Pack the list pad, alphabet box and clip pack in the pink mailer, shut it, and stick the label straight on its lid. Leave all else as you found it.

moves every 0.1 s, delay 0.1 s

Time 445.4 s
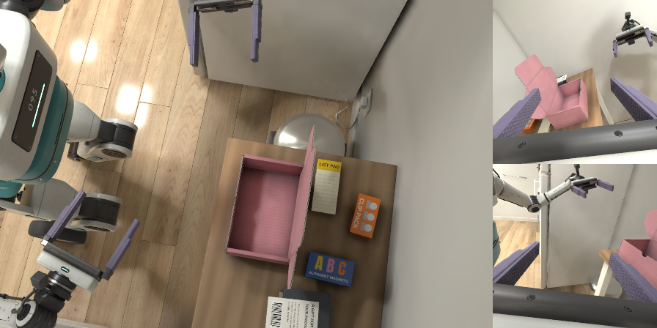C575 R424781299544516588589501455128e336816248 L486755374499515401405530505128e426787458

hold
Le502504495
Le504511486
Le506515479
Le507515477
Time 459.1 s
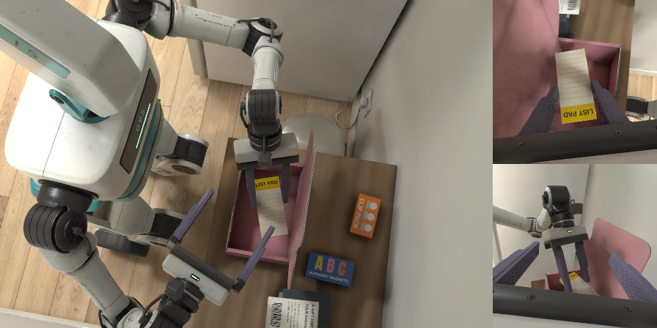C575 R497748293551516584585501448128e430806239 L512787304509584446401501485060e507776400

L500526503
L500533501
L500535500
L500534501e488520509
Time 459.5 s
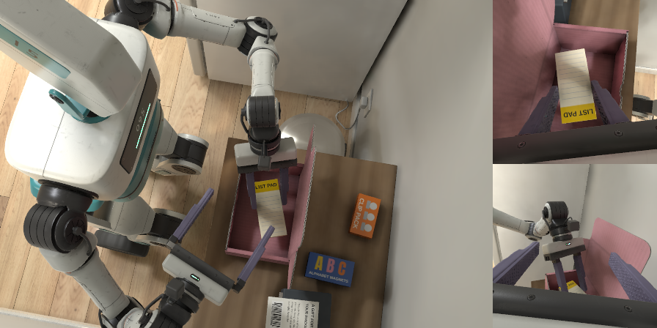C575 R497748293551516584585501448128e430806239 L512799305509584446401500485060e504781404

L500527501
L500520500
L500514500
L500509500500500500511
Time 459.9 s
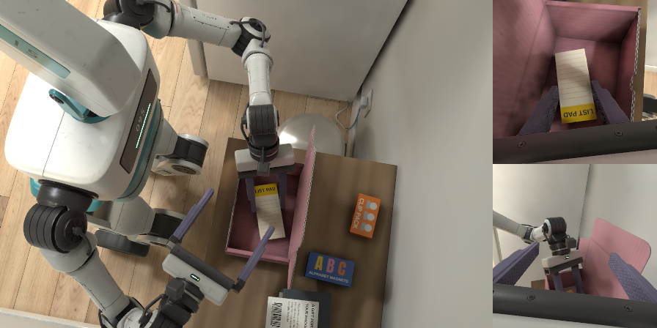C575 R497748293551516584585501448128e430806239 L512811305508584446401500485060e500788407

L500505500
hold
hold
hold
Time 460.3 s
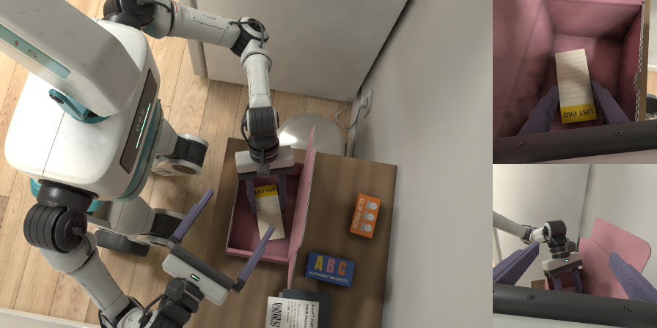C575 R497748293551516584585501448128e430806239 L512812305508584446401500485065e499789408

hold
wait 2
R507492501499499500500 L500489501
R514484502497499499500 L500477502
R523475502495498498500 L500467502
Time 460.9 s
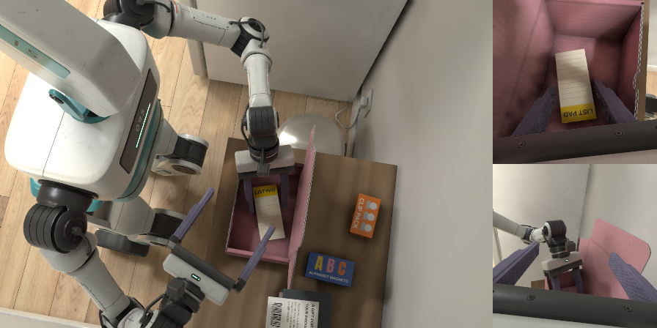C575 R498747293551516585586501448128e432804238 L512811305508584446401500485071e499788407

R530468501493497498500 L499460502
R535465498490496498500e547451489 L499455503
R537468493488495497500 L499457506
R536479483486495497500 L498466521498502500500
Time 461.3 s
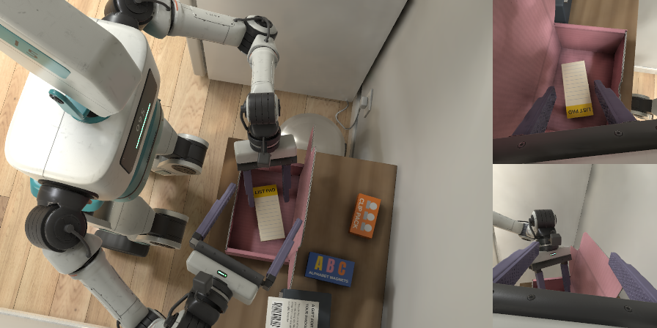C575 R510734293547524585588493453128e450787232 L512794306509584446401501485071e505780404

R535492473484495498500 L495477538497505500500e498498531
R532506466484496500500e511460491 L494490549497506500500e490509543
R530518461484496501500e497463484 L494501552497506500500
R528527458485497501500e494470486 L495506550497507500500
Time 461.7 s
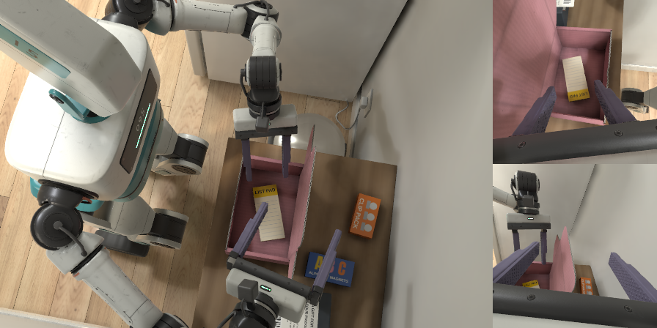C575 R525730283540542581591482464128e460766229 L510783321506582443400501490071e504778415

R527531460487498502500e496475491 L496507546498507501500
R527535464488499503500e500479496 L498507536499505501500
R528537466488499504500 L499505524500503501500
R529540470489499505500 L499503512
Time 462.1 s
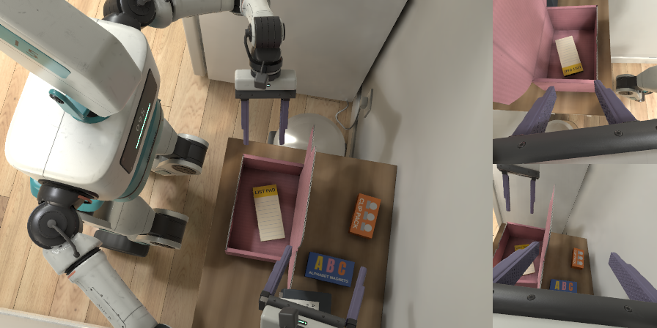C575 R537742266535559573594478472128e459754225 L509785340501579439400500499071e494782435

R529543476490500506500
R527546484490500507500
R524549491491500507500 L500501500500500500500
R518552499492500507500
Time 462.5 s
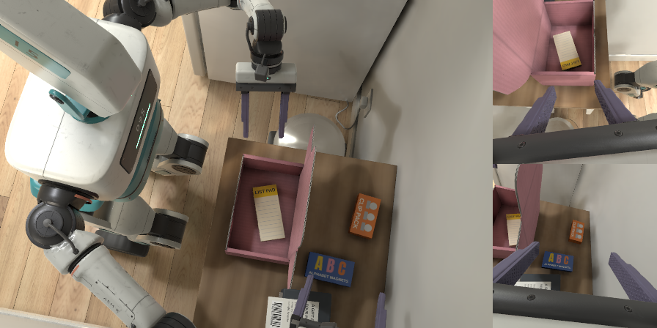C575 R549760255528572564596484477128e467746232 L508786343499580440400500500071e493782438

R511554506493500508500 L500500500
R504553513494500507500
R498551518496500506500
R492547519497501506500
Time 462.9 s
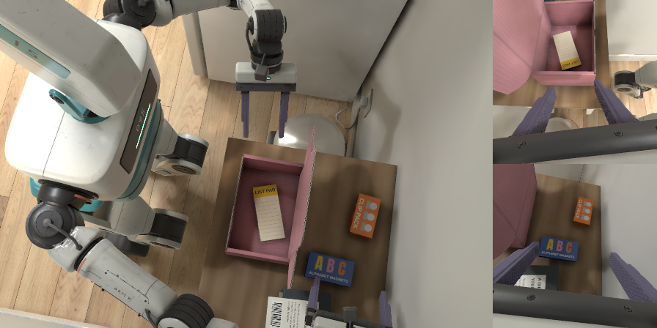C575 R554783258519581556597492479128e472749239 L508786343500580440400500500071e493782438

R488542519498501505500
R489531516499500504500
R493520511
R497509506500500501500
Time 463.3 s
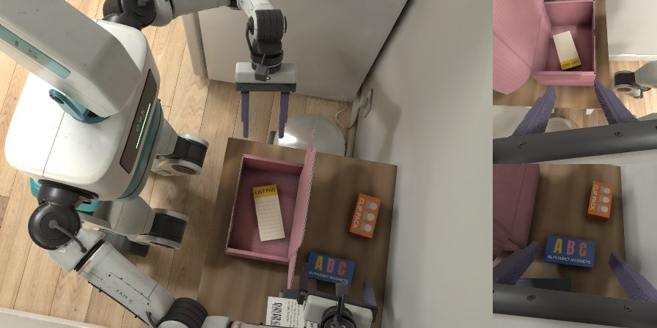C575 R550801265513584553598499478128e469762237 L508786343500580440400500500071e493782438

hold
hold
R500506502
R501512504
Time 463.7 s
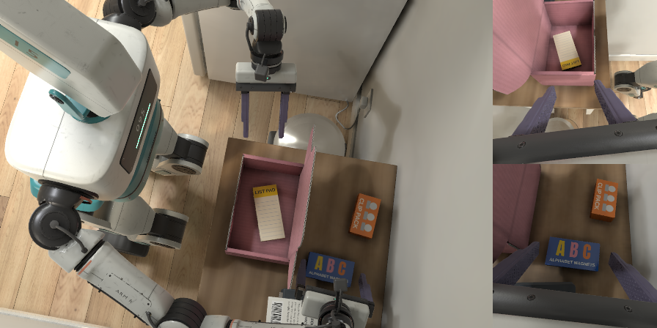C575 R549804267512584553598500478128e468764237 L508786343500580440400500500071e493782438

R501517506
R501518507
R501515506
R501510504
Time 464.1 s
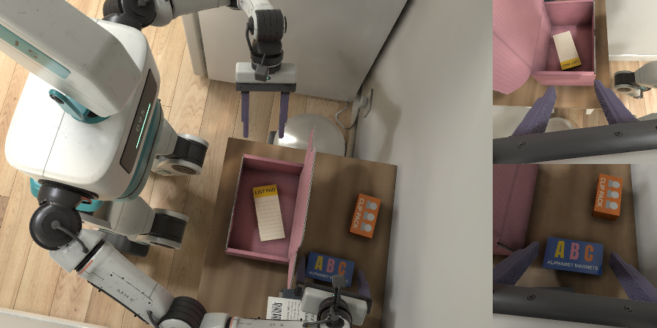C575 R550810269512584553598500478128e468767238 L508786343500580440400500500071e493782438

hold
R500501500
R500500500500500500478
hold
hold
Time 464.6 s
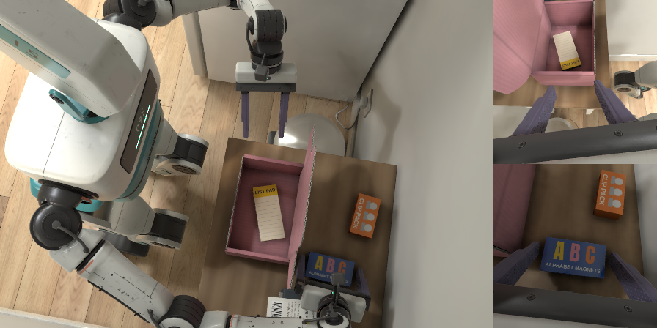C575 R550813270512584553598500478128e468768239 L508786343500580440400500500071e493782438

hold
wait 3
R500500500500500500496
hold
hold
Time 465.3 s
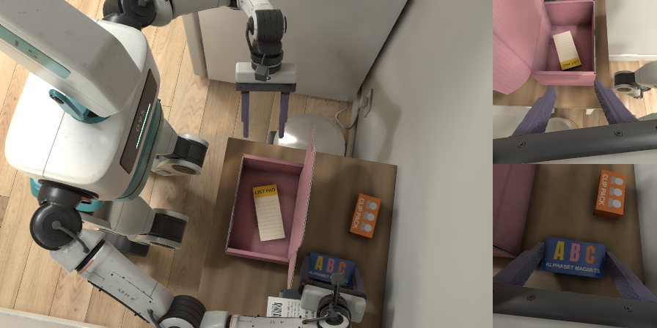C575 R550813270512584553598500478109e468768239 L508786343500580440400500500071e493782438

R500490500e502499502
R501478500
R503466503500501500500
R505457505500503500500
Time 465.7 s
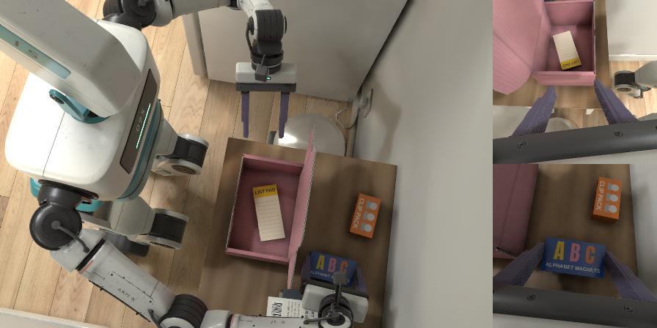C575 R550807270512584553597500478108e468767239 L508786343500580440400500500071e493782438

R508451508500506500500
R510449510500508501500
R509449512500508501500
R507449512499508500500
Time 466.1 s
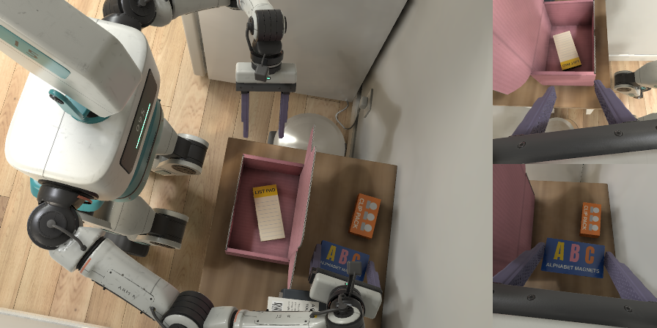C575 R554785274516584552595501469106e472757240 L508786343500580440400500500071e493782438

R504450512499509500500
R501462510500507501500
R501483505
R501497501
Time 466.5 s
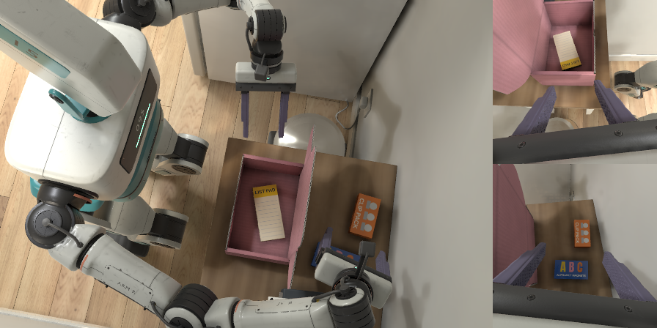C575 R555767279521585549591501458105e475746243 L508786343500580440400500500071e493782438

hold
hold
R500509497500500500523
R501519493500499500500
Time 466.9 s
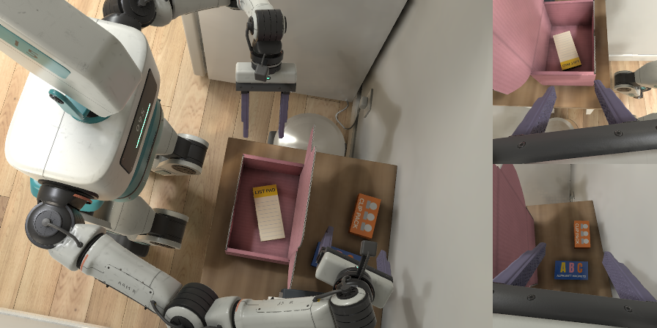C575 R555767279521585549591501459105e475745244 L508786343500580440400500500071e493782438

R501530490500498500500
R502539489500497500500
R501545489500496500500
R500547490501495500500
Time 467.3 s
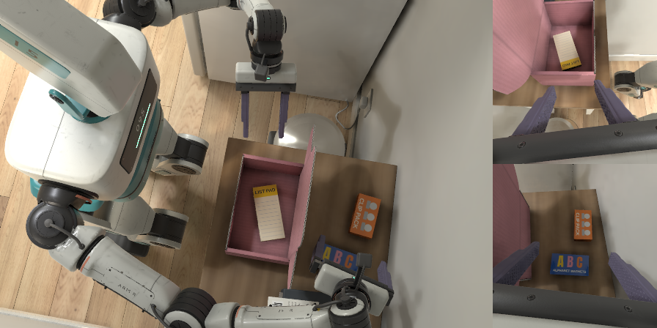C575 R556781274519585550592501462128e474751242 L508786343500580440400500500071e493782438

R497545493501496499500
R494541497500497498500
R494530499
R496520500500499500500
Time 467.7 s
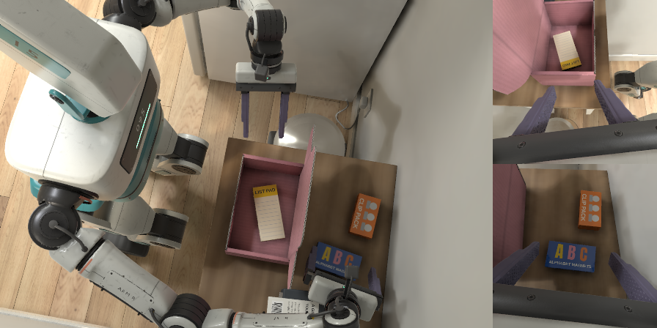C575 R554800272518584551595500467128e470762239 L508786343500580440400500500071e493782438

R498510501500499500500
R499503501
hold
hold
R501505502
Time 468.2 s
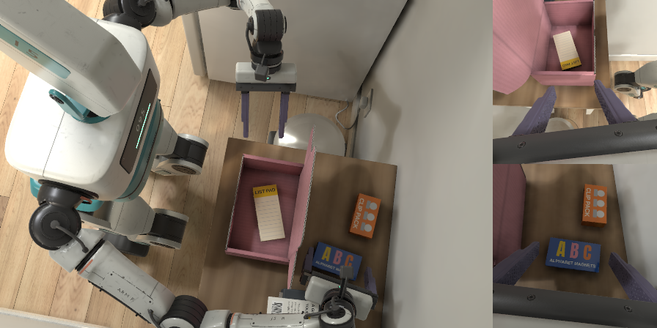C575 R553804272517584552595500468128e469765238 L508786343500580440400500500071e493782438

R501512504
R502517505
R502517505
R501515504
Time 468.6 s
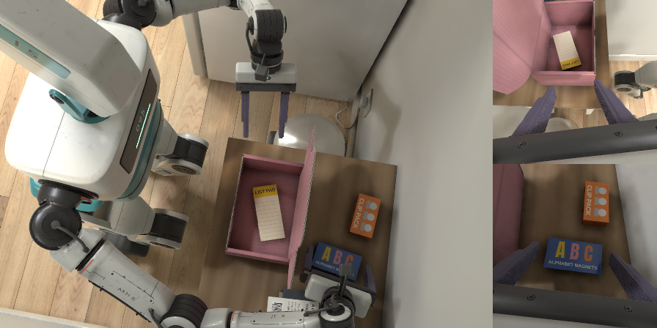C575 R554808274517584552595500468128e469767239 L508786343500580440400500500071e493782438

R501511503
hold
hold
R500500500500500500478
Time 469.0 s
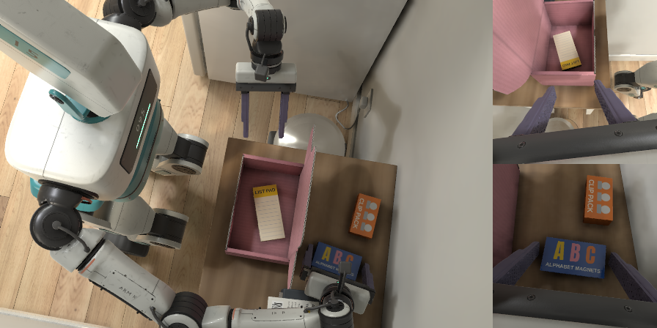C575 R554813275517584552595500468128e469769240 L508786343500580440400500500071e493782438

hold
hold
hold
hold
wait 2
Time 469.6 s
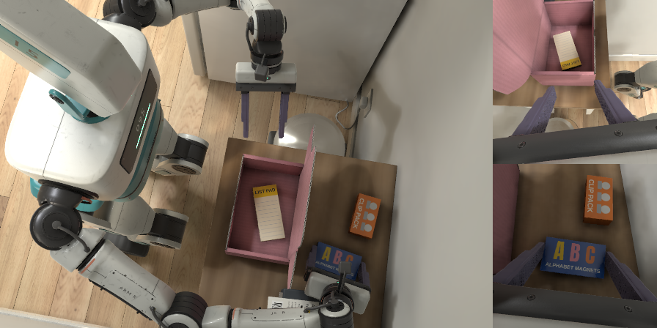C575 R554813275517584552595500468109e469769240 L508786343500580440400500500071e493782438

hold
R500490500500500500496
R500478500
R501465499500502500500
R502457498500504500500
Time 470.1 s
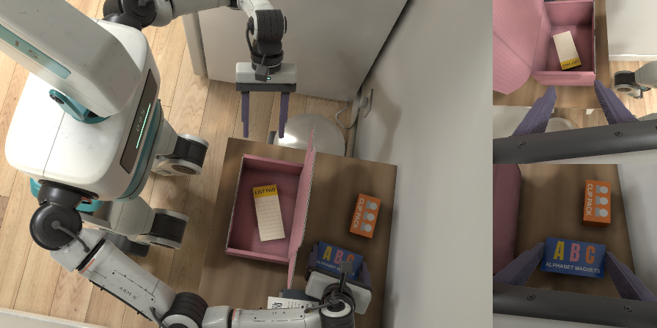C575 R554808275517584552595500468108e469767240 L508786343500580440400500500071e493782438

R504450496500505500500e505478500
R504447496500507501500e506475502
R503447496500508501500e506474502
R502447497499509501500
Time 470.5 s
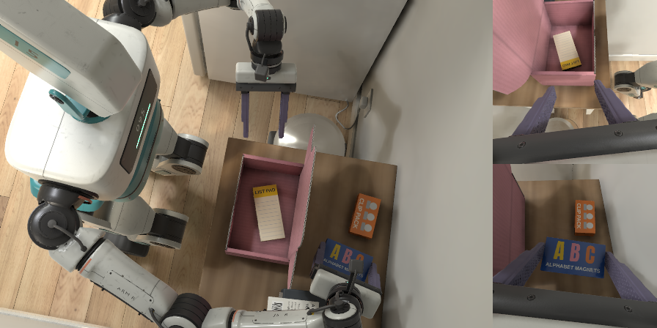C575 R556788274521584550592501460108e471758240 L508786343500580440400500500071e493782438

R499447497499510501500
R497447498499510500500
R495448498500510500500
R492449500500511501500
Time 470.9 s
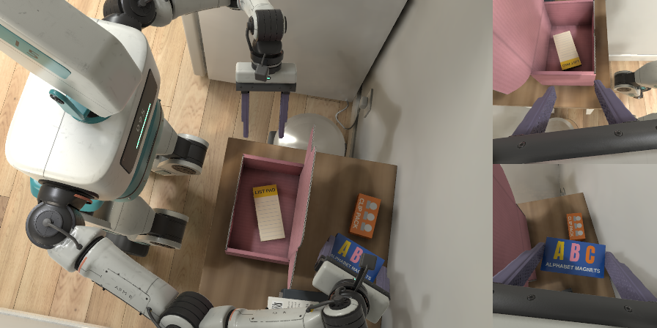C575 R556764272527585545585501447108e473745240 L508786343500580440400500500071e493782438

R488449502499513501500
R485450503499514500500e494471496
R481452504499515500500e485470490
R476456506500516501500e483466489
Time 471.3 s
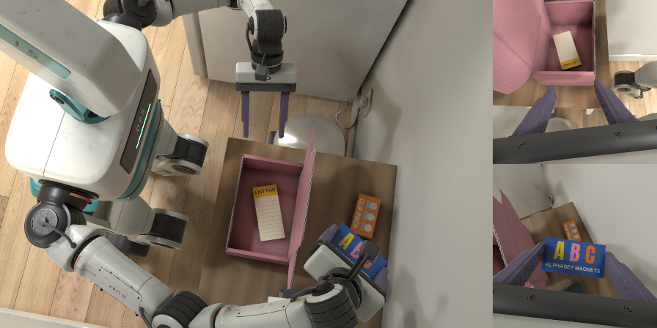C575 R551742273535586538573501432108e471733239 L508786343499580440400499500071e493782438

R472462509500517501500e479468488
R470468511500518500500e480472489
R468476512499518500500e478476489
R466484513499517501500e478477491
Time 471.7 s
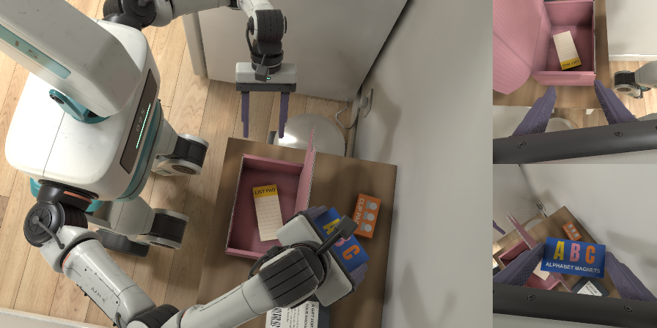C575 R539725277543586527553500415108e462720234 L508786343499580440400499500071e493782438

R466494515500518501500e481484492
R467503517500518500500e483487493
R470515519500518500500e485489494
R472526520500517500500e490494495
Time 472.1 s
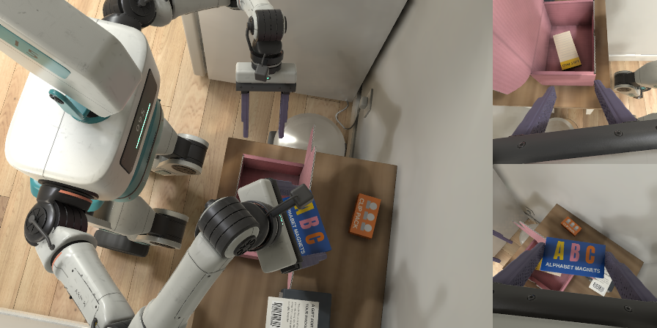C575 R524721283549586513528499404108e454712230 L508786343499580440400499500071e493782438

R477536519500515500500
R483543518501514500500
R489548516501512500500
R493550514501509499500
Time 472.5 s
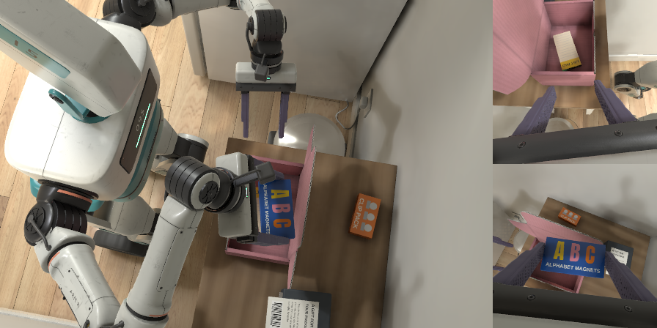C575 R514736291552585501504498400108e452711229 L508786343500580440400500500071e492782438

R496551512501507499500
R499551511501506499500
R502551511500506500500
R503551510500505500500e515515507
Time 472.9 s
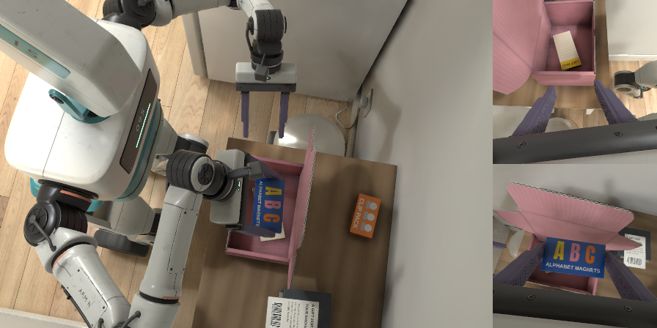C575 R512759297553584495492499400108e456717229 L508786343500580440400500500071e493782438

R504549509501503499500e513516507
R504544507501503499500
R503534505
R502523504500501500500
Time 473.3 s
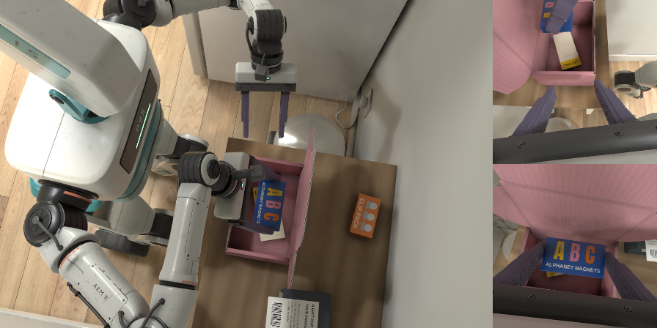C575 R514780301554584492485500401108e463725232 L508786343500580440400500500071e493782438

R501510501
hold
hold
hold
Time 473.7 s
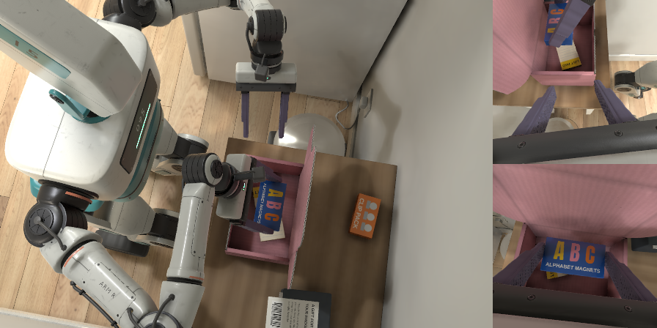C575 R514786302553584491484500401108e465728233 L508786343500580440400500500071e493782438

R500510501
R501521501
R501532500
R500538500
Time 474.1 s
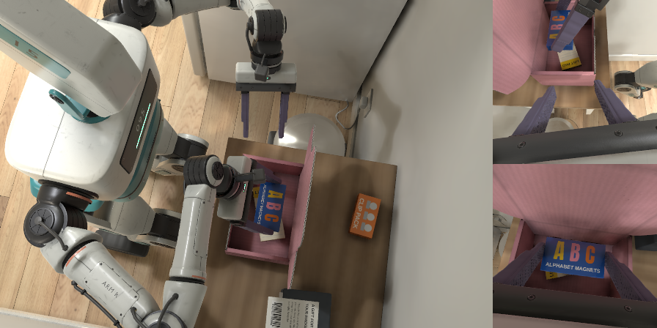C575 R515793302553584491484500401108e466730234 L508786343500580440400500500071e493782438

R499535500e504518500
R499527500e503511502
R500518500
R500512500500500500512
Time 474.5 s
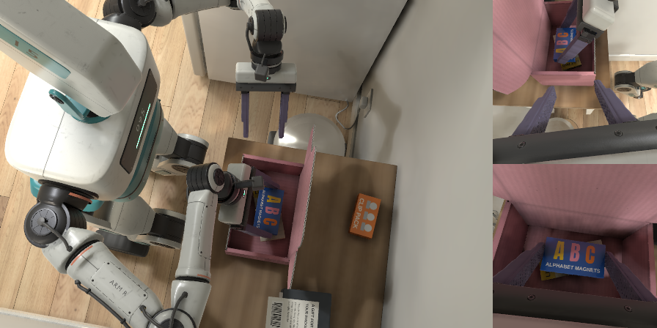C575 R514807302553584491484500401108e468738234 L508786343500580440400500500071e493782438

R500506500
hold
hold
hold
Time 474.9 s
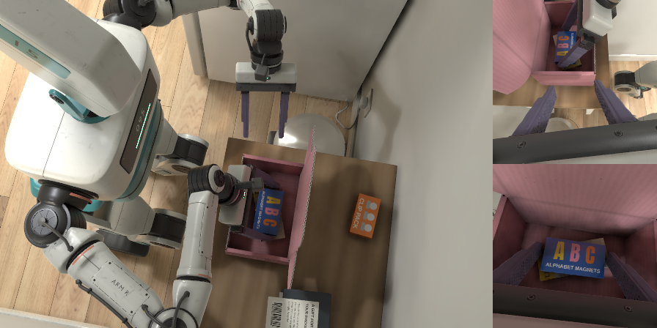C575 R515809302554584491484500401120e468739234 L508786343500580440400500500071e493782438

hold
R499490500 L506506503500500500540
R498479500 L514514505500500500540
R498469500 L524520507500501500540
R498462500 L532524508501501500540
